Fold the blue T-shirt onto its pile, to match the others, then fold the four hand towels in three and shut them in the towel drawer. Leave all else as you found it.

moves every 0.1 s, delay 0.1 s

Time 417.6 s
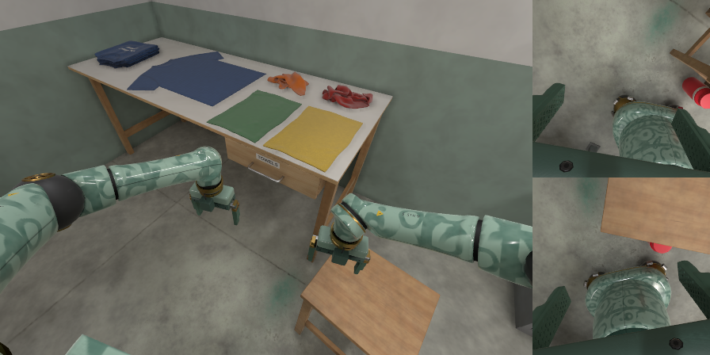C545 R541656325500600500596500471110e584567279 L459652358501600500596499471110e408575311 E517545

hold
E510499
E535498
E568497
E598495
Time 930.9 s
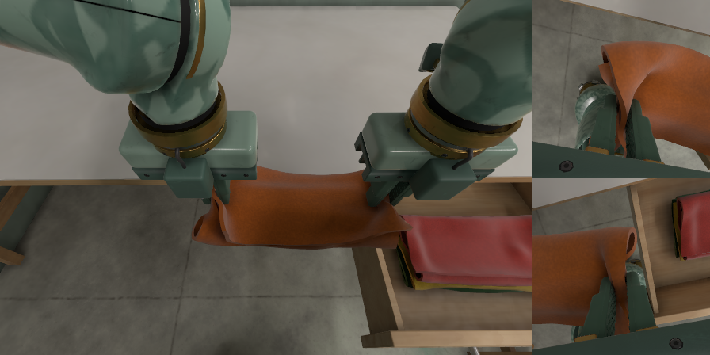C555 R532567291500600508600500501013e603504280 L479568291500600508600500500011e407507294 E500554

B501490500
B500482500
B500473500
B500464500
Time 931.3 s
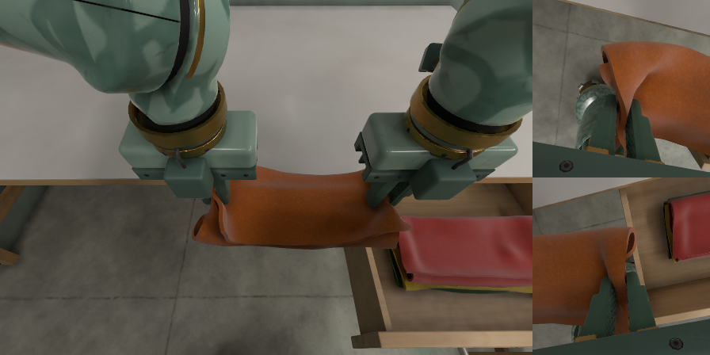C555 R532567291500600508600500501013e602504280 L480568291501600508600500499011e406507293 E500554

B500457500
B500450500
B500445500
B500440500
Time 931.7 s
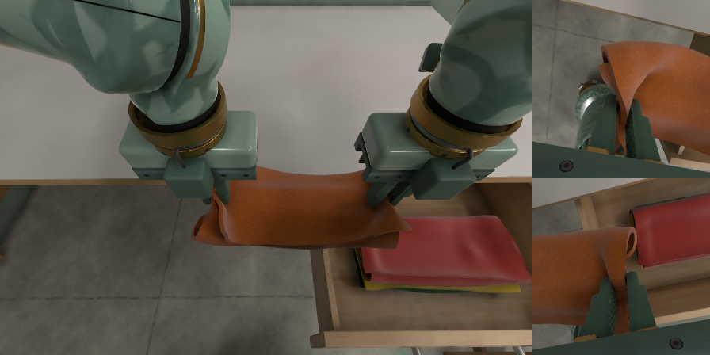C555 R532567291500600508600500501013e601504280 L480568291500600508600500500011e404507294 E500554

B500437500
B500436500
B500436500
B500437500
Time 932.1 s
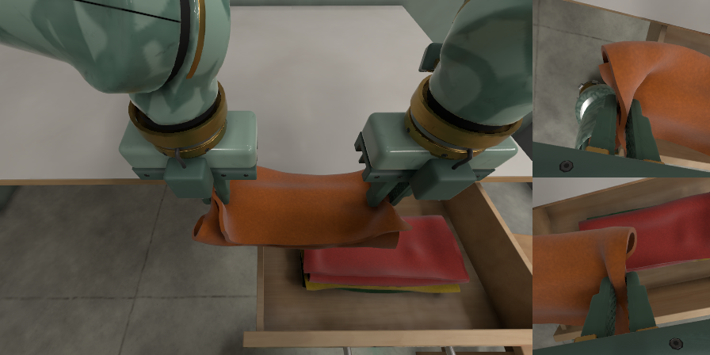C555 R532567291500600508600500501013e600504280 L479568291500600508600500500011e404507293 E500554

B500439500
B500443499
B500448500
B500455500
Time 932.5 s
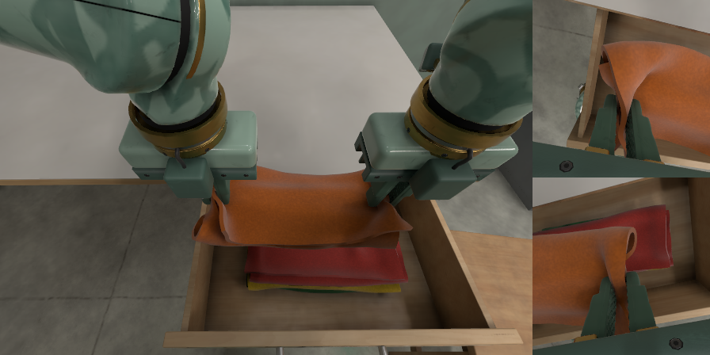C555 R532567291499600508600500501013e603504280 L479568291500600508600500500011e407507293 E500554

B500463500
B500471500
B500479500
B500488500
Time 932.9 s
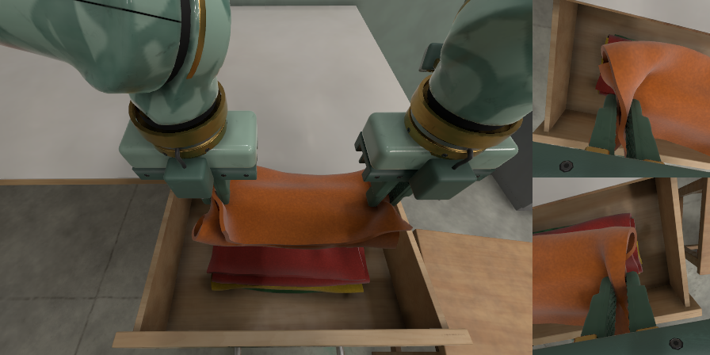C555 R532567291499600508600500501013e603504280 L479568291500600508600500500011e407507293 E500554

hold
hold
hold
hold
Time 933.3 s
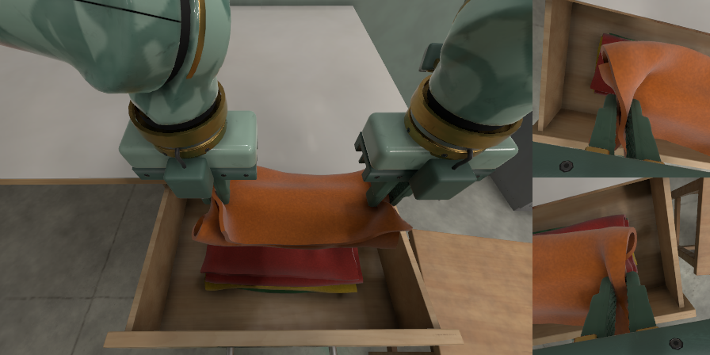C555 R532567291500600508600500501013e604504280 L479568291500600508600500500011e407507294 E500554

R499506499 L499506499500500500500
R497513498 L497513498
R495522497 L494521497500499500500
R494527496 L493526496
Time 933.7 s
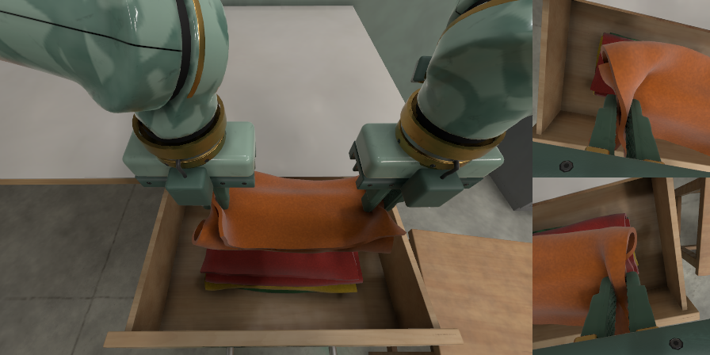C555 R531571291500600508600500501013e603505281 L479572291501600508600500499011e407509294 E500554

R494530496 L493529496
R495530496 L494530496
R496530497 L496530497500499501500
R498530498 L497530498e501525506
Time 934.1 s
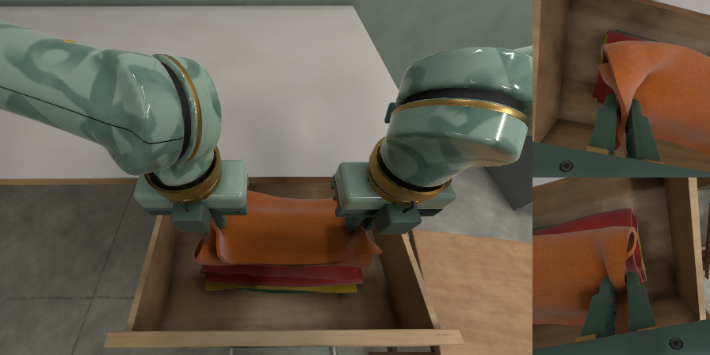C555 R529584290500600508600500501013e599511287 L476585289500600508600500500011e405517296 E500554

R499530500 L498530500
R500531501 L499531502
R501531501 L499530503501499500500
R501530502 L499529502
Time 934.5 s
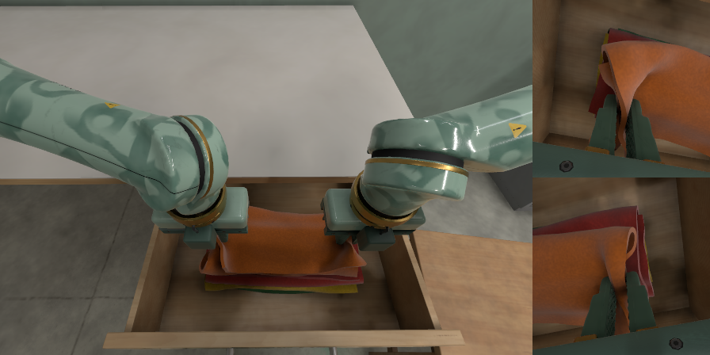C555 R528598290500600507600500501013e597519291 L476598289500600508600500500011e405528298 E500554

R501524502 L499524502
R501517501 L499517502
R501509500 L499509501
hold
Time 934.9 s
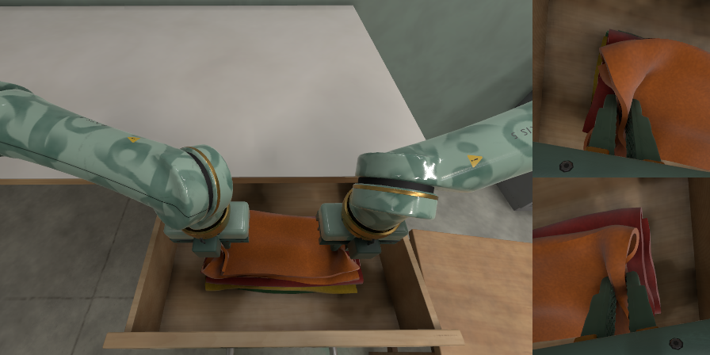C555 R529607291500600508600500501013e595526293 L475608290500600508600500500011e405536298 E500554

hold
L500499500
R501500500500500500540 L500499500500499500539
hold
R500500500
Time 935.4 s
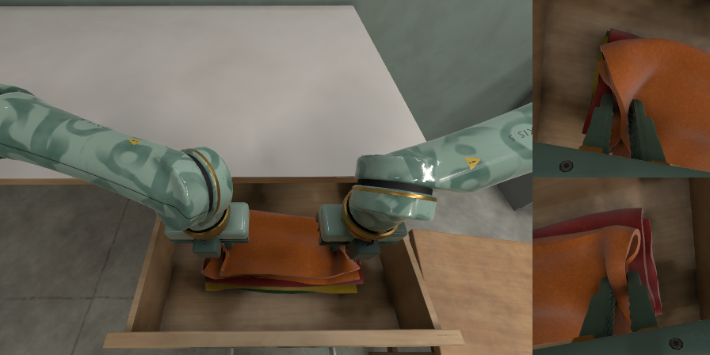C555 R529607291500600508600500501028e596526293 L475608290500600508600500501032e405537298 E500554

hold
hold
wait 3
L501499499
hold
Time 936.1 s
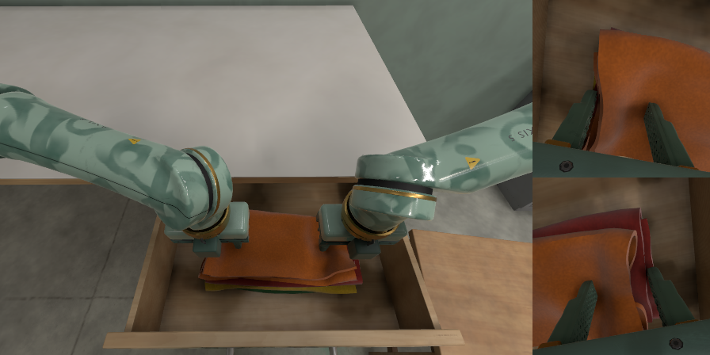C555 R529607291500600508600500501053e596526293 L475608290500600508600500501050e405537298 E500554

hold
hold
R504499500 L494499499
R510498500 L488498499
R515497499 L482497499
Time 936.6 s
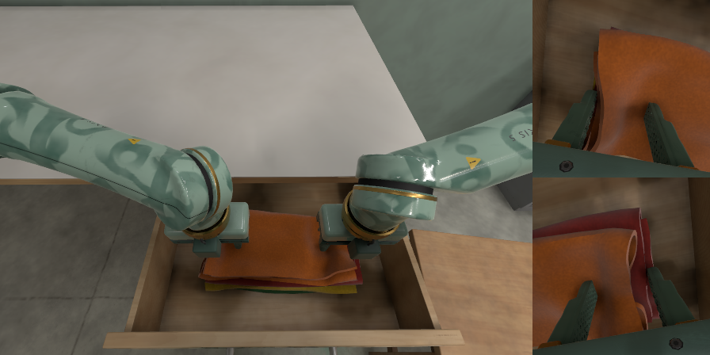C555 R529607291500600508600500501053e596526293 L475607290500600508600500501050e405537298 E500554

R517494499 L478494499
R514487499 L481487499
R510479500 L487479499e486487491
R505475500 L494475500e493483494
